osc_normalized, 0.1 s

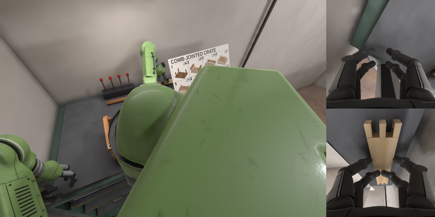R 168 -841 45, -35 -22 -91, 53 -85 0, 45, tips 18 -26 146, 18 36 146, -18 8 143, -18 -8 143. L 419 -140 44, 0 0 -100, -42 -91 0, 24, tips 18 20 147, 18 -20 146, -18 -20 147, -18 20 146. Base. Head -80 46. Camera 46 -84 573, 12 -68 -72, -99 -17 0

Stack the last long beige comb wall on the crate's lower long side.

[0.038, 0.032, 0.001, 0.000, 0.000, 0.000, 0.52, 0.000, 0.000, 0.000, 0.000, 0.000, 0.000, 0.000, 0.000, 0.000, 0.000, 0.000, 0.000, 0.000, 0.000, 0.000, 0.000, 0.000, 0.000, 0.62, 0.000, 0.000, 0.000, 0.000, 0.000, 0.000, 0.000, 0.000, 0.000, 0.000, 0.000, 0.000, 0.000, 0.000, 0.000, 0.000, 0.000]
